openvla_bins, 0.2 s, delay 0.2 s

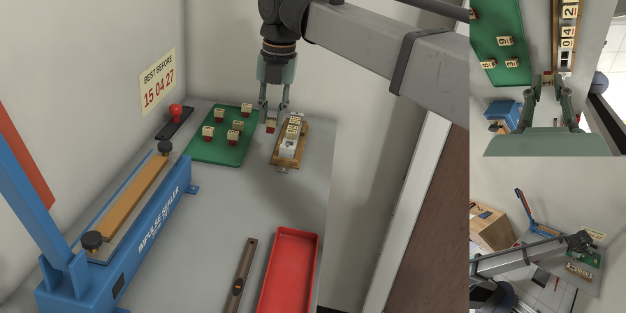R 77 -83 872, -4 84 54, 97 17 -18, 23. Base. Camera 1345, 4 -84 -54

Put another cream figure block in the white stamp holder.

130 136 134 128 128 128 51 128 128 128
